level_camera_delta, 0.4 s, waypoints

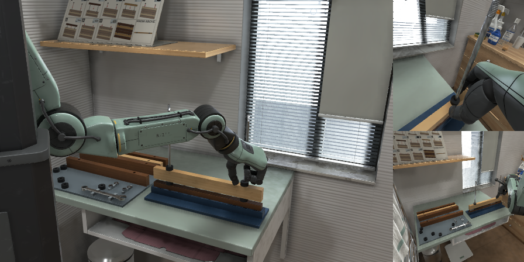R 146 481 1010, -3 93 36, 100 0 9, 19, tips 19 30 149, 20 83 150, 8 53 83, -13 49 76. Base. Camera 1342, 0 31 95, 100 -1 0

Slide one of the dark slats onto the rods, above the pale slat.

R483481459499495499493t500504500i501496500m499499506r500499503 B500500500
